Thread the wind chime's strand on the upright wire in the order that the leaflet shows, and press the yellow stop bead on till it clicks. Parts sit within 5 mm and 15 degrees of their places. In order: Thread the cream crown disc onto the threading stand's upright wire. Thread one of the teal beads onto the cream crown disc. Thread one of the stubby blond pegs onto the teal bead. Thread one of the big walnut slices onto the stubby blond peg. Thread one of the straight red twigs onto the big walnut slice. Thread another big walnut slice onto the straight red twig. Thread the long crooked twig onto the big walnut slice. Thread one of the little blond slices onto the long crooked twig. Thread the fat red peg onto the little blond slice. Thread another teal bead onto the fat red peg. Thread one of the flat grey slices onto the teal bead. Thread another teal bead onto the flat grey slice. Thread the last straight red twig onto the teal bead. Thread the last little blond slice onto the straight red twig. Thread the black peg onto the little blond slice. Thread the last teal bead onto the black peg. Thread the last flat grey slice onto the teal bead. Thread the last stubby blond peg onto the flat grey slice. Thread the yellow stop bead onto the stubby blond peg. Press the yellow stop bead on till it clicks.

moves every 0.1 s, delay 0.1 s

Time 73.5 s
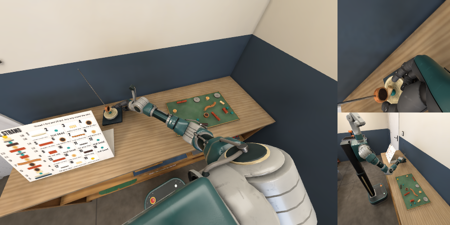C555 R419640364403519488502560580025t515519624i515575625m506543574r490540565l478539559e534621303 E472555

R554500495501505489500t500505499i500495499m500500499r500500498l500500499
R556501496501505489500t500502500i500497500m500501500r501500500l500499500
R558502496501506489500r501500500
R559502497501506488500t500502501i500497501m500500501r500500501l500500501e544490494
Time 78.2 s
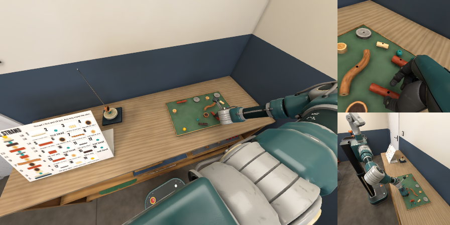C555 R583661360480592533586500551011t515529624i516565626m506544574r490540566l478539559e609554295 E472555

R498505500500501500500
R499505499
R499506499
R500506499
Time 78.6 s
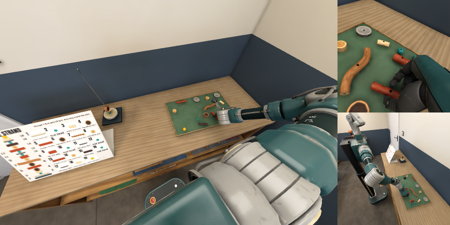C555 R583664361481592533586500550011t515529624i516565626m506544574r490540566l478539559e609558294 E472555

R500505499
R500501499
R499499499
Ri499500499
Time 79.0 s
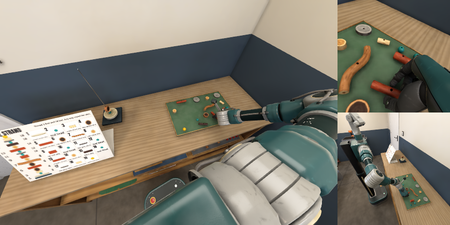C555 R583665361480592533586500550011t515529624i516565626m506544574r490540566l478539559e609560294 E472555

hold
hold
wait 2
Rt500505500i500497501
hold
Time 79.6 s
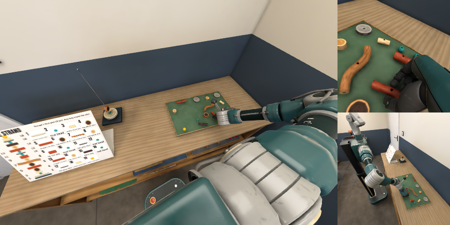C555 R583665361480592533586500550010t515529624i515564625m506544575r490540566l478539559e609560294 E472555

Rt500505500i501496500
Rt500505500i501494500
Rt500501499i500497499
Rt500505498i500493498m500500498r500500498l501501499
